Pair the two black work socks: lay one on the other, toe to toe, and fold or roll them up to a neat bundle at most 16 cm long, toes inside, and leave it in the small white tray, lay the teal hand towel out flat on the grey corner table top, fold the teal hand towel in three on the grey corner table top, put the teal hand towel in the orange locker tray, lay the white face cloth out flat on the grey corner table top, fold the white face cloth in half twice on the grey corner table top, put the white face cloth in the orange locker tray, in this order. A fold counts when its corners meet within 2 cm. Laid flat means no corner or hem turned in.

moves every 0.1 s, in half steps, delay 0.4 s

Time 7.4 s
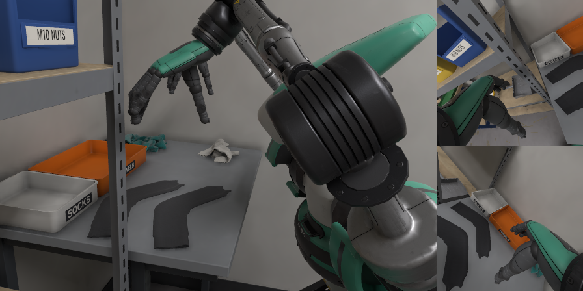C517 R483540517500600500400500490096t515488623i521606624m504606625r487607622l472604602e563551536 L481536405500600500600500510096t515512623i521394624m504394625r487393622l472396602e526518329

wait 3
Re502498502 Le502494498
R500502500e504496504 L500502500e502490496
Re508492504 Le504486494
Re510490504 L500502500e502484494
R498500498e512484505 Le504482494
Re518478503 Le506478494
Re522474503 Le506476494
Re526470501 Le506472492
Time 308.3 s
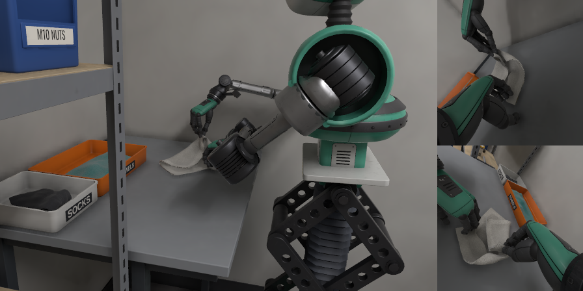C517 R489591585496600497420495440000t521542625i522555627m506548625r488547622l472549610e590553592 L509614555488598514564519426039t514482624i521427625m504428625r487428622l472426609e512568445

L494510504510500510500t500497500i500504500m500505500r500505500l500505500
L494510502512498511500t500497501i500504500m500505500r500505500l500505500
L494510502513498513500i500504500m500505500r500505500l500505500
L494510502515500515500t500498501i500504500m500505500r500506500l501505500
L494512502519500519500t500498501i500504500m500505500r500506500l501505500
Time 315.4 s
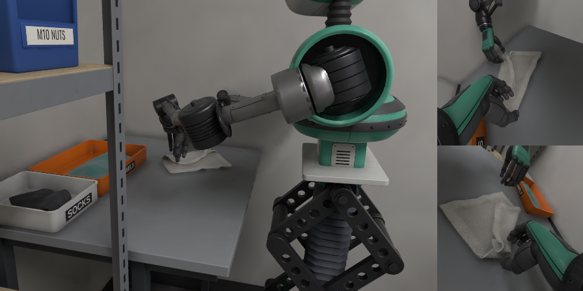C517 R491609603496600497425494434042t515518624i521575625m504575625r488576621l473578609e585558590 L474601542500600500477500403033t515477624i521429626m504429626r487429621l472426609e494547441

R527448439496488504500
R536466414492484508500
R541482402492480508500
R543500396492478506500
R543512394492478506500
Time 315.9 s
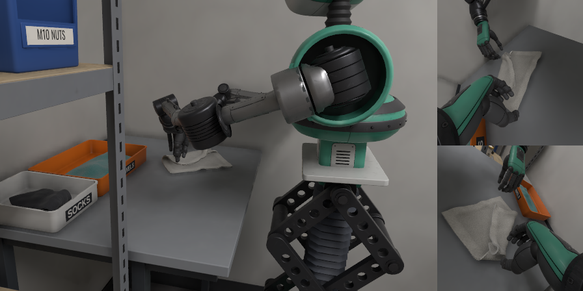C517 R493599600495600496427494432042t515518624i521575625m504575625r488576621l473578609e590554592 L474601542500600500477500403033t515477624i521429626m504429626r487429621l472426609e494547441

R541524396492476504500e537516480
R536528404494476504500
R523520437
R509508474498494500500
hold
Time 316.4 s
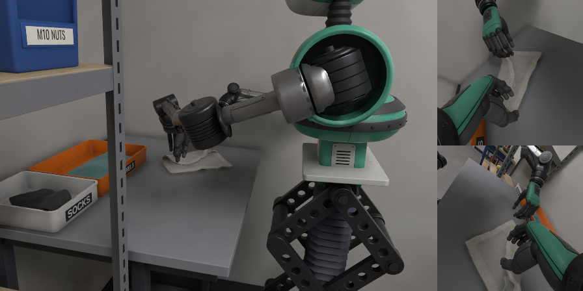C517 R503598574490599488441485420042t515518624i521575625m504575625r488576621l473578609e602557587 L474601542500600500477500403033t515477624i521429626m504429626r487429621l472426609e494547441

hold
R504506506502516496500 L494508508500502500500
R508510508506532494500 L491514516500504500500
R510514510508540492500 L491518520500506500500e510492537
R507514512508540492500 L489518520500504500500e508488536
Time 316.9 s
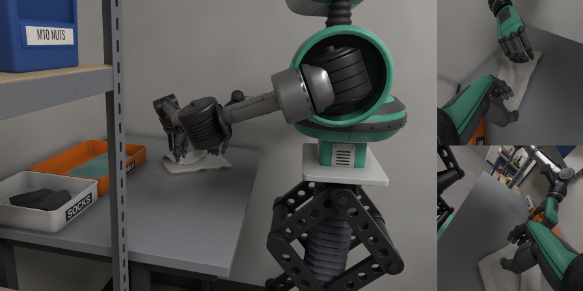C517 R507601563491599486449483416042t515518624i521575625m504575625r488576621l473578609e604559586 L474601542500600500477500403033t515477624i521429626m504429626r487429621l472426609e494547441

R507514512508540492500 L487518517500504500500e510488537
R508518508508538492500 L489522516500504500500e512492535
R506522508506532494500 L491524514e513492533
R506532506504522494500 L495532512500502500500e517496533
R504542504504512496500 L498542508e521504531
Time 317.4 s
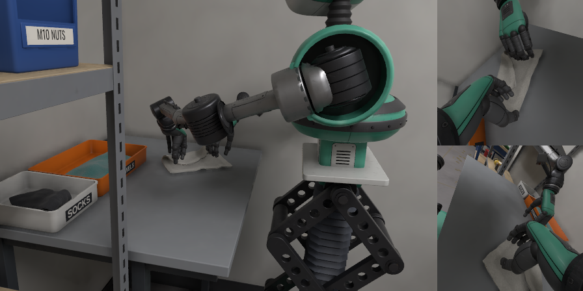C517 R509604565493599492429490430042t515518624i521575625m504575625r488576621l473578609e610558584 L472604546500600500474500403033t515477624i521429626m504429626r487429621l472426609e496545447

R502546502 L498546502
R500532500 L500532500
hold
Rt500501500 L498512498
hold
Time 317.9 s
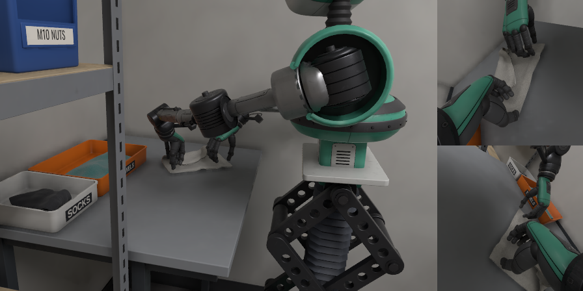C517 R510611567497600498414497449042t515518624i521575625m504575625r488576621l473578609e614559581 L470612549501600499472500404033t515477624i521429626m504429626r487429621l472426609e500544457

Li500498500
Rt501503500i500498500m500497500r500498500l500497500 Lt500497500i500502500m500502500r500503500l500502500
R500510500t501505500i500495500m500495500r500495500l500495500 L498510500t500495500i500504500m500504500r500505500l500505500
R498508500l500495500 Lm500504500
R496508498i500495500m500495500r500496500l500495500 L498510500t500495500i500504500m500504500r500505500l500505500
Rt500504500i500495500m500495500r500496500l500495500 L498510500t500496500i500504500m500504500r500505500l500505500
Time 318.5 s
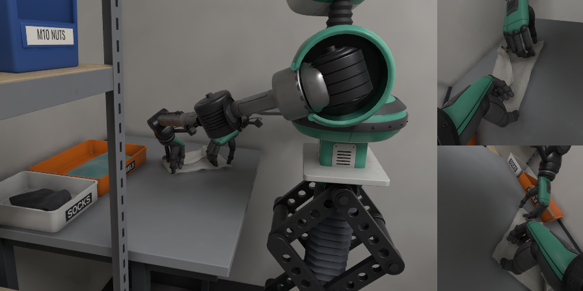C517 R510613567497600499414497449042t514518624i521575625m504575625r488576621l473578609e614560580 L470615549501600501472501404032t515477624i521430625m504430625r487429621l472426609e502545459

Rt500504500i500495500m500495500r500496500l500495500 Lt500496500i500504500m500504500r500505500l500506500
R498508500t500505500i500495500m500495500r500496500l500495500 L498510498t500496500i500504500m500504500r500505500l500506500
Ri500495500m500495500r500496500l500495500 Lt500496500i500504500m500504500r500505500l500506500
R498508500t501505500i500495500m500495500r500496500l500495500 L498510498t500496500i500504500m500504500r500505500l500506500
Rt501505500i500494500m500495500r500496500l500495500 Lt500495500i500505500m500504500r500505500l500506500
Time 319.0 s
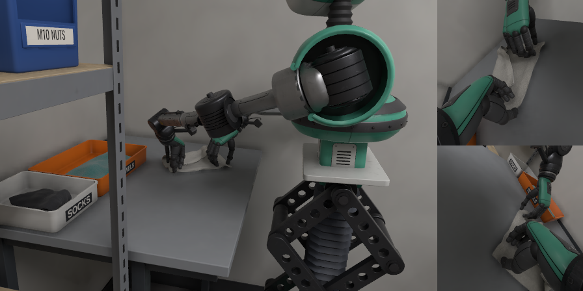C517 R509613567497600499414497449032t515520624i521568625m504567625r488569621l473569609e613560581 L470615550501600501472501404019t515470624i521435625m504436625r487437621l472434610e503545460

R500508500t500505500i500494500m500494500r500496500l500495500 L498510498t500495500i500505500m500504500r500505500l500506500
R500508500t500506500i500493499m500494499r500496500l500495500 Lt500495500i500501500m500504500r500505500l500506500
R500510500t500506500i500493499m500493499r500496500l500495500 Lt500495500m500505500r500505500l501506500
R500510500t500506500i500493499m500493499r500496500l500495500 L498510498t500494500m500505500r500506500
R500508500t500506500i500494500m500499499r500495500l500495500 Lt499493500m500505500
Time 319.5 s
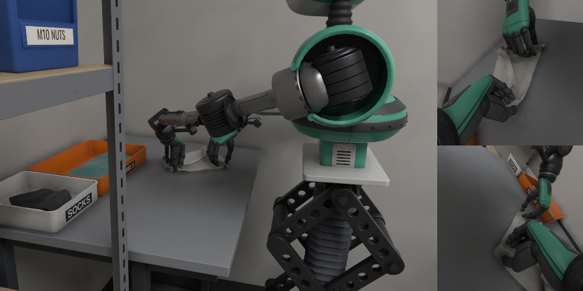C517 R509613567497600499414497449023t515525624i521563626m504563626r488563621l472562609e613560581 L470615551501600501472501404010t515465625i521439626m504441625r487444622l472443610e503545460

R500510500t501506500i500494500r500495500l500495500 Lt499493499m500500499
Rt501507500i500493499m500500499r500495500l500495500 L496512498t500491496i500503499m501503498r501498499l500496499
Rt500508500i500496499r500495500 Lt502477490i500511497m501508497
R502510500t502517495i499489496m500495499r500495500l501499500 Lt504465481i499518493m501512495l499497500
Rt504531487i498480492m501490497r500495500l501499500 L498510498t504461478i499520492m501512495
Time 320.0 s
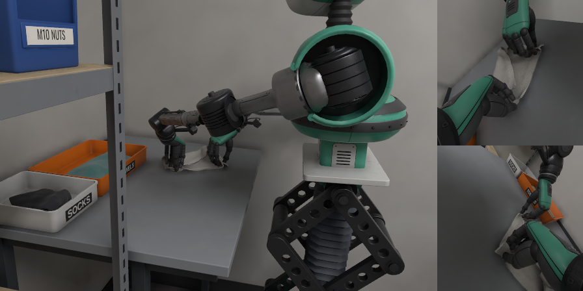C517 R508613566496600499414496449010t514532625i521555626m504559626r488555621l472553609e613560581 L470614551500600500472500404002t516460626i521441625m504445626r487452622l473451610e503545461

Rt506540479i497473488m501487495
hold
Li495517492
Ri497475488
hold
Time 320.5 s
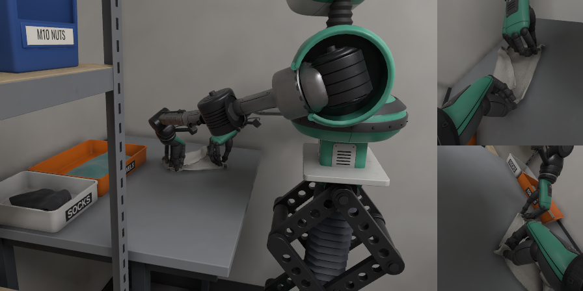C517 R508613566497600499414496449002t515537625i521553626m504555625r487548622l473549610e613560581 L470614551500600500472500404000t517458625i524443625m505445626r488449621l472447609e504544462

hold
R500486498500496498500 L496486494500498500500i499519492
R496460498500496496500 L496460492500494500500
R492442498502496496500 L496440490500492500500
R488436497502494496500 L497434486500492502500
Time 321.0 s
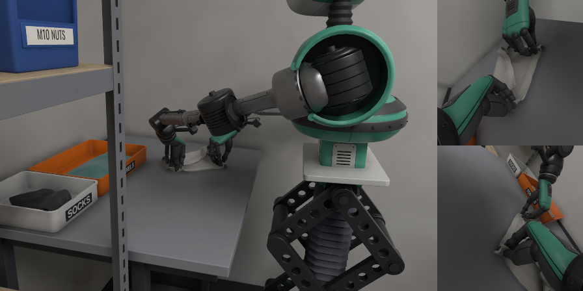C517 R508613566496600499414496449001t515537625i522552626m505554624r487547622l473549609e613560581 L470615551500600500472500404000t515458625i521442625m505447625r488449621l472447609e504544462

R482430493502488500500 L493428478500486504500e461468442
R470422491504482504500 L487422467502480506500
R461418488504476506500 L482418459504476506500
R453418488504474508500 L478418453504476508500
R449418488502474510500 L478418451504474508500
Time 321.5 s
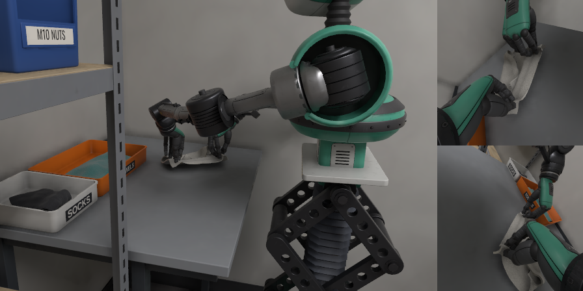C517 R507604566499600500416499446001t515537625i522552626m505554624r487547622l473549609e610557584 L470605549500600500476500403000t515457624i519442625m505446625r488449621l472447609e497543452

R449420486502474510500 L478420449502474508500e479452433
R443422479504474508500 L476422447504476508500e485452435
R435424473504474508500e408500506 L473426445504476508500
R427426469504476510500e396512491 L469428440504476508500
R426430465504476510500e389516481 L469432439504476506500
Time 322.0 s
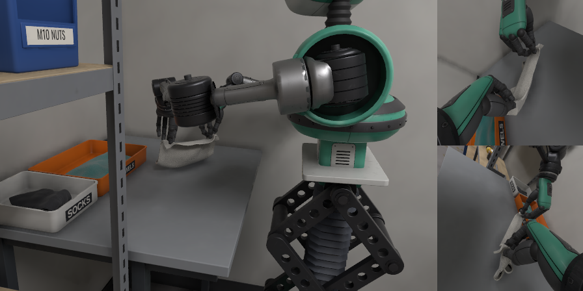C517 R497584563493600503428497431001t516537625i522552626m505554624r487547622l473549609e597551593 L465585539493600502496502400000t515457624i519442625m505446626r488449621l472447609e488533433

R423430466506476508500 L469430439506478506500
R425432467506476508500 L469434440506478508500t504472483
R425436469506478510500 L467440444504478508500i501520491
R425446473506480510500 L466448452504480508500
R425458479506484510500 L464460462504484508500
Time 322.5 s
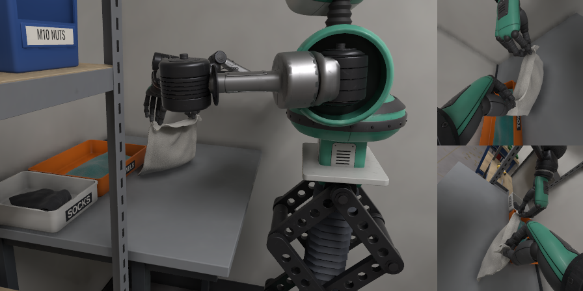C517 R479564557485599504447495416000t516537625i522552626m505553624r487547622l473549609e567550592 L457564524485599504519507402000t516448621i519442625m505449625r488449621l472447609e486521413

R431470483506488508500 L463470472506488508500t504474484
R454482490504492506500 L477484483504492504500
L492494494t503477486i502519492m499507496
Lt502485491i502514495m499505498
Lt500494496i501509497m499502499
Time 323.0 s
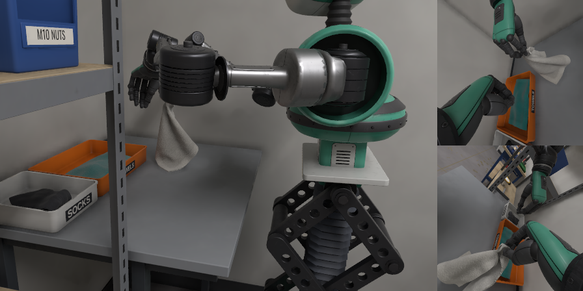C517 R461551551478597505461496408000t516538625i522552626m505553624r487547622l473549609e548547585 L449552512477597505534513407000t516447621i518440626m505449625r488449621l472447609e487517405

Lt499503500i499504499m500498501
Lt499507501i500501500m500497501
Lt499506501
hold
L500500500
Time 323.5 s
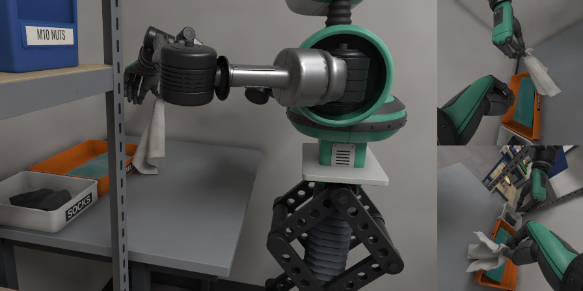C517 R455548550475597506465496406000t516538625i522552626m505553624r487547622l473549609e542545583 L446549510475597506537515408000t516447621i522440626m504451624r488449621l472447609e487517403

Li500501500
Lt500487495i499509497m501503499
Lt498506502i500506500m500501501
Lt498507503
Li500506500
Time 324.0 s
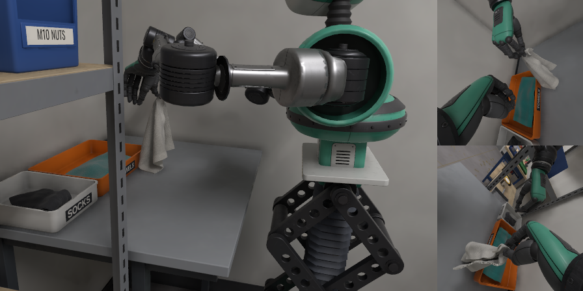C517 R455548550475597506465496407000t516538625i522552626m505553624r487547622l473549609e542545583 L446550510475597506537515408000t516454621i522441626m504449624r488449621l472447609e487517403

Lt499502500i499503499m500501500
Lt500491496i499506497m501503498
Lt502477489i498513493m501507496
Lt501485494i499506497m500504498
R502494496 L504502490t501492497i500503498m500502499r499499500l500499500
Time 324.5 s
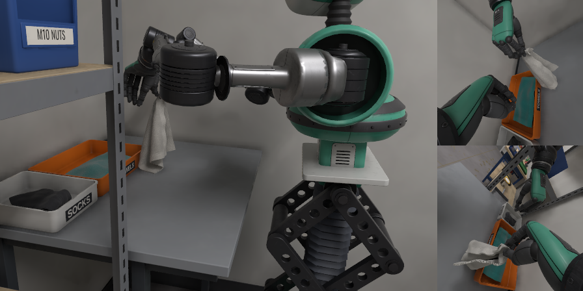C517 R455549550475597506465496407000t516538625i522552626m505553624r487547622l473549609e542545583 L446550510476597506537515408000t515458624i522446627m504449626r488449621l472447609e487517403

R509474482494502494500 L514516455498500496500t501503499i501496500m500494500r499493501l499493501
R516452467491504488500 L526530417496502490500t500518501i501486501m500486501r499485501l499486501e525506425
R518444453489504485500 L535538397497504486500t499528502i501479501m500475503r500482500l499480500
R521452445489504485500 L541542396499504486500i500482500m500482500r501488499l501487500
R523466437491506488500 L547548402501504488500t500512500i500490499m500489498r501490500l501491499
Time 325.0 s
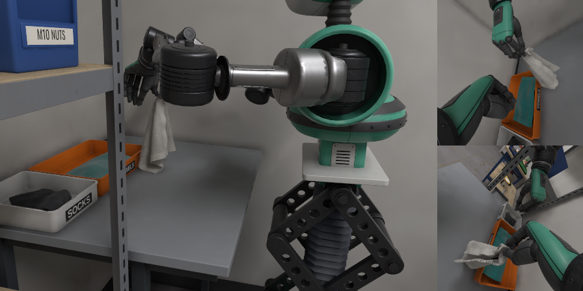C517 R455548550475597506465496407000t516538625i522552626m505553624r487547622l473549609e542545583 L446550510475597506537515408000t514455622i520447626m504450625r488449621l472447609e488517403

R525478431490508490500 L550554408503504488500m500497498r500493500l501494499
R527486429492508492500 L554556412503506488500t501501500
R525490425492508492500 L554558412503506488500
R526490423492508490500 L554558412503506488500t501499501
R523490425492508492500 L554558416505506488500i500501500
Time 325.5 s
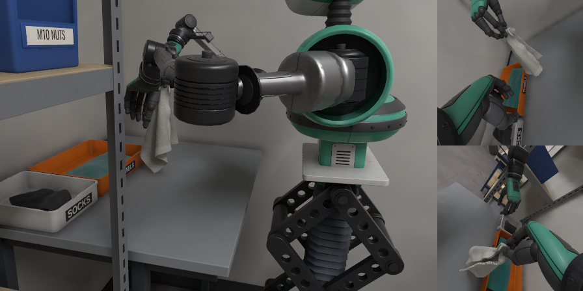C517 R461537536487599497459492409000t516538625i522553626m505553624r487547622l473549609e536542579 L456561484486599506536510407042t513482624i521425626m504425625r488427622l472425610e500521377

R519494431494508494500 L549552432504506492500
R515498437496506498500 L544546448504506496500
R511500442498506498500 L544542462504506498500
R508502450500504500500 L539538470504506500500
R503502468 L523522483
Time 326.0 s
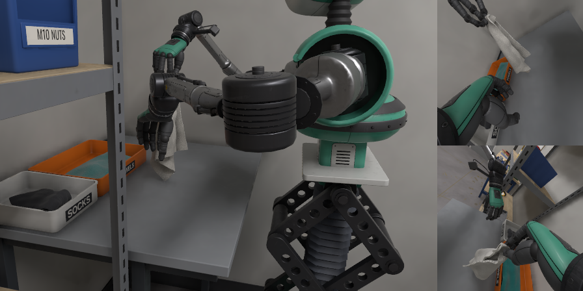C517 R467535517494599492452490413000t516538625i522552626m505554624r487547622l473549609e533544574 L470575463495599510532511406042t515482624i521425626m504425625r487424622l472422609e519523360

L508508494
hold
hold
hold
hold
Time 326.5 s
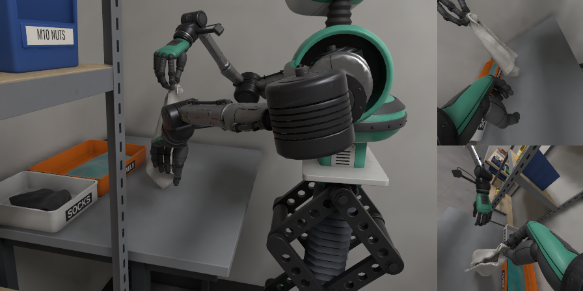C517 R470535505494599492449490415000t516538625i522552626m505554624r487547622l473549609e530544571 L478584455496599513529514405042t515482624i521425626m504425625r487424622l472422609e528522355

hold
hold
hold
hold
hold
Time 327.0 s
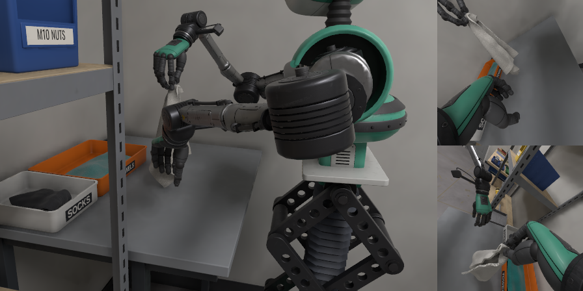C517 R469535505494599491449490415000t516538625i522552626m505554624r487547622l473549609e530544571 L478584455496599513529514405042t515482624i521425626m504425625r487424622l472422609e528522355

hold
hold
hold
hold
hold
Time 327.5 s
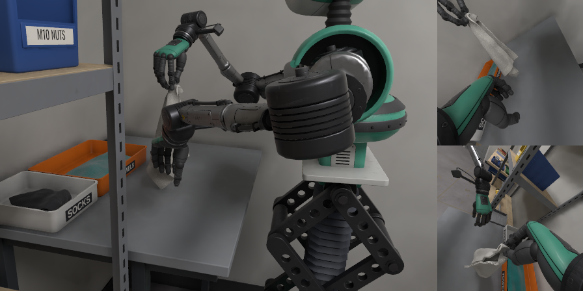C517 R469535505494599491449490415000t516538625i522552626m505554624r487547622l473549609e530544571 L478584455496599513529514405042t515482624i521425626m504425625r487424622l472422609e528522355

hold
hold
hold
hold
hold
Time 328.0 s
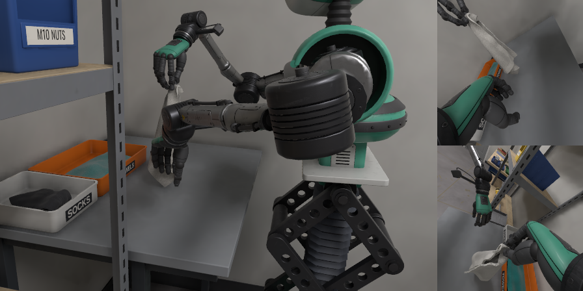C517 R469535505494599491449490415000t516538625i522552626m505554624r487547622l473549609e530544571 L478584455496599513529514405042t515482624i521425626m504425625r487424622l472422609e528522355

hold
hold
hold
hold
hold
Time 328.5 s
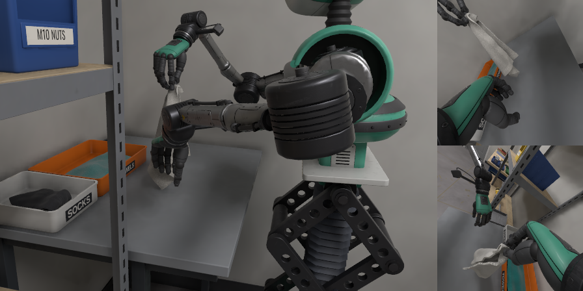C517 R469535505494599491449490415000t516538625i522552626m505554624r487547622l473549609e530544571 L478584455496599513529514405042t515482624i521425626m504425625r487424622l472422609e528522355

hold
hold
hold
hold
hold
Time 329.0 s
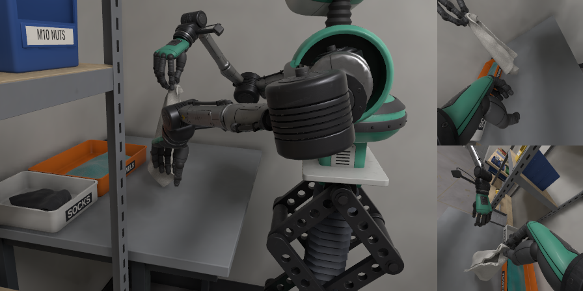C517 R469535505494599491449490415000t516538625i522552626m505554624r487547622l473549609e530544571 L478584455496599513529514405042t515482624i521425626m504425625r487424622l472422609e528522355

hold
hold
hold
hold
hold
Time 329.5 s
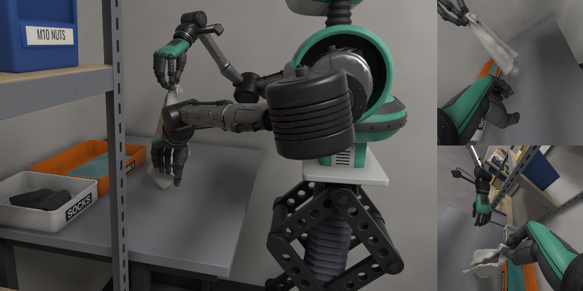C517 R469535505494599491449490415000t516538625i522552626m505554624r487547622l473549609e530544571 L478584455496599513529514405042t515482624i521425626m504425625r487424622l472422609e528522355

hold
hold
hold
hold
hold
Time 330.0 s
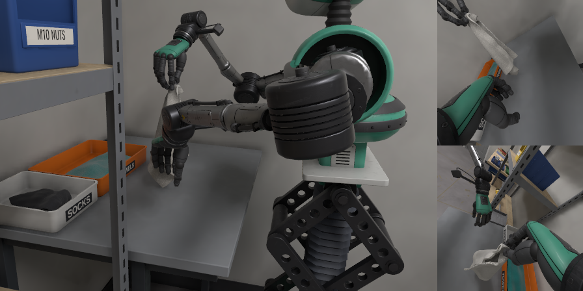C517 R469535505494599491449490415000t516538625i522552626m505554624r487547622l473549609e530544571 L478584455496599513529514405042t515482624i521425626m504425625r487424622l472422609e528522355

hold
hold
hold
hold
hold
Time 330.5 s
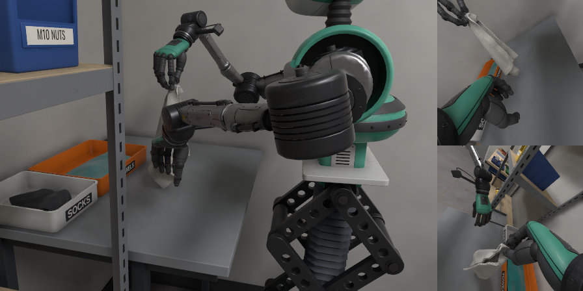C517 R469535505494599491449490415000t516538625i522552626m505554624r487547622l473549609e530544571 L478584455496599513529514405042t515482624i521425626m504425625r487424622l472422609e528522355

hold
R529498483500510500500 L498500494
R556498469502518498500 L494500490
R572498457502522498500 L495498486
R572498457502522498500 L495498486
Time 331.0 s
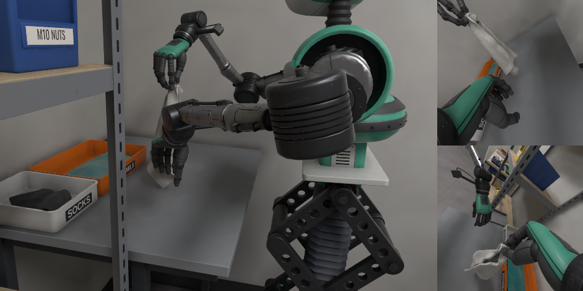C517 R469535505494599491449490415000t516538625i522552626m505554624r487547622l473549609e530544571 L478584455496599513529514405042t515482624i521425626m504425625r487424622l472422609e528522355

R572498457502522498500 L495500488
R570500461502522498500 L494500490
R562506465500518498500 L494500490
R553516474500516498500 L496498492
R535530490500510498500
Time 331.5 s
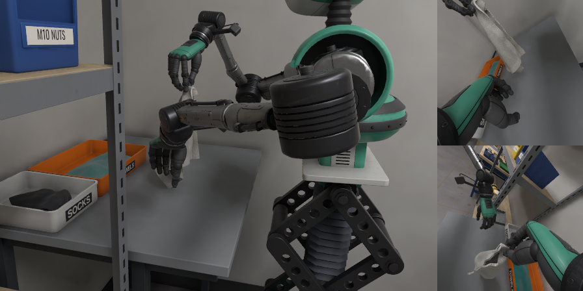C517 R484535497494600494436491424000t516538625i522552626m505554625r487547622l473549609e532546572 L477584452496599513529514405042t515482624i521425626m504425625r487424622l472422609e529521354

R514540509
R491548532500502500500 L500500504
R474550549 L502500506
R465552558 L504502510
R463554562 L507502514498502500500
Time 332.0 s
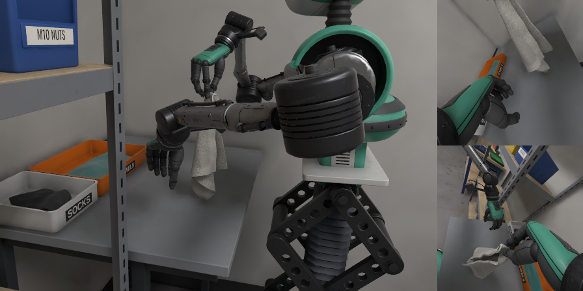C517 R496539490494600495426493433000t516538625i522552626m505554625r487547622l473549609e532547572 L476584451496599513529514405042t515482624i521425626m504425625r487424622l472422609e530521354

R463556566502500500500 L511504521498504498500
R461558570 L515506525498504498500
R459560572 L517508527498504500500
R461560572 L519506529496504500500
R461560570 L517506529496504500500
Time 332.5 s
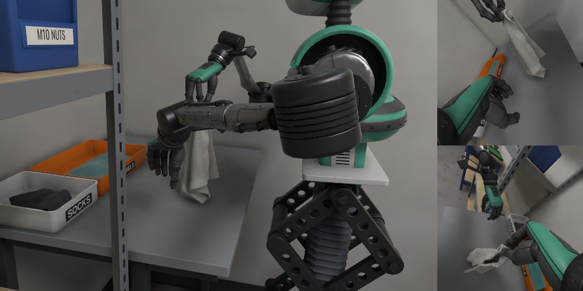C517 R490551502495600495426493433000t516538625i522552626m505554625r487547622l473549609e546553580 L477584452496599513528513405042t515482624i521425626m504425625r487424622l472422609e529521354

R461562570 L517508529498504500500
R463564568 L518512535498506500500e471506517
R463564568 L518512541498508498500
R465564568 L518510545496508500500
R465566566 L518514545496508500500
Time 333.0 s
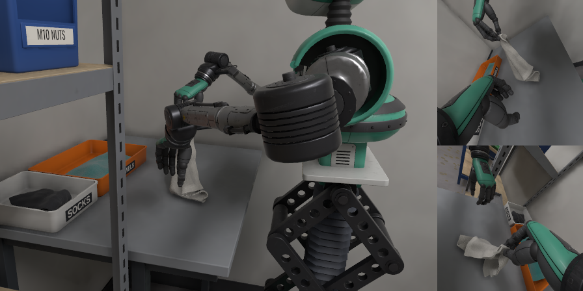C517 R479568521495600495426493433000t516538625i522552626m505554625r487547622l473549609e561555587 L481586460497599510525510404042t515482624i521425626m504425625r487424622l472422609e523524358

R465566566 L518514545498508500500
R465566564 L516512543498508500500
R469560561 L514510539498506500500
R473554555 L512510535498506500500
R476550553 L513510533498506500500
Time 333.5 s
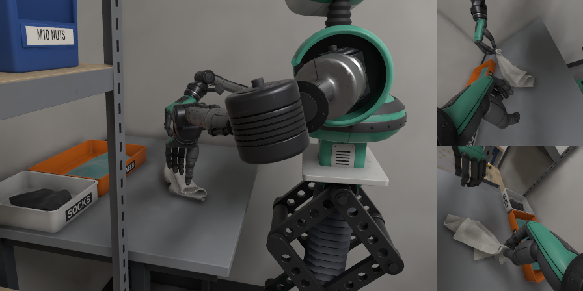C517 R471583537495600495426493433000t516538625i522552626m505554625r487547622l473549609e565557588 L485589469498600508519508402042t515482624i521425626m504425625r487424622l472422609e516527363

R476548551502500500500 L513510531498506500500
R476548551 L513510531500508500500
R478546547 L511508529500506500500
R485530529500500500500 L507504518500504500500
L504502508
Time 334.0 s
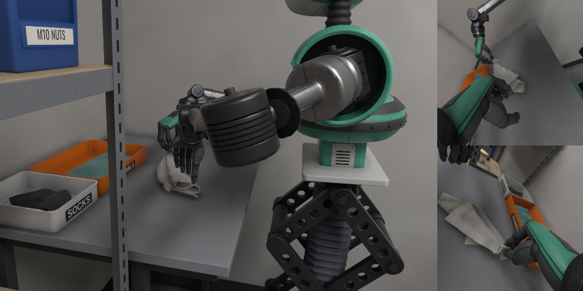C517 R462599554494600495426493434000t516538625i522552626m505554625r487547622l473549609e562559585 L490592479499600505512505401042t515482624i521425626m504425625r487424622l472422609e507531372

hold
hold
hold
hold
R500500502 L501502514500486500500t500503500i500497500m500497500r500497500l500497500
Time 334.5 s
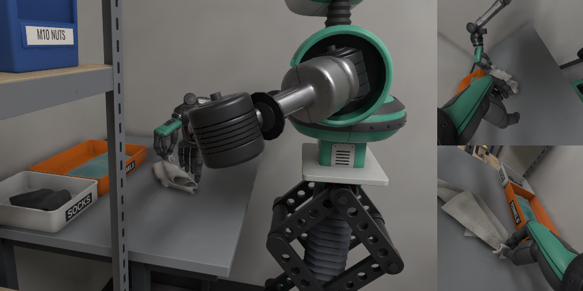C517 R458607562495600495426493433000t516538625i522552626m505554625r487547622l473549609e560560583 L491594484500600505508505400042t515482624i521425626m504425625r487424622l472422609e504533375

L505504530502470500500
L506506540504462502500
L506506542506462502500
L506506540506462502500
L506506540504464502500e488536541
